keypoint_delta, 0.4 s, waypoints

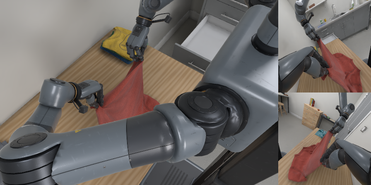R 39 761 674, 13 98 -15, -62 -4 -78, 0, tips 12 44 122, 23 46 123, 6 54 127, -13 48 121. L -115 765 452, 19 98 -5, -49 5 -87, 0, tips 13 -37 124, 24 -49 124, 6 -52 126, -13 -48 121. Base. Camera 1864, 4 83 55, 100 -4 0

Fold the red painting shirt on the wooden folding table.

R467535523498500501498500501t511537477i498478488m500483490r500500500 L469534524497501501497501501t510457476i498525486m500516491r500500500
